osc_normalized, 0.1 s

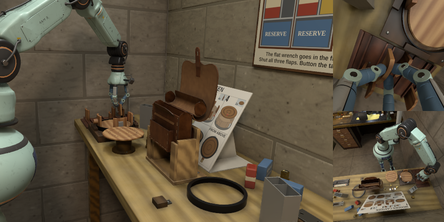R 510 274 95, 0 -1 -100, -97 26 -1, 10, tips 0 -13 147, 11 6 147, -12 7 147. Base. Camera -121 -909 377, 60 77 -23, 79 -61 4

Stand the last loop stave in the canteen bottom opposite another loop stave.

[-0.041, -0.029, 0.021, 0.002, -0.001, -0.262, 1.00, 0.000, 0.000, 0.000, 0.000, 0.000, 0.000, 0.000, 0.000, 0.000, 0.000, 0.000, 0.000]
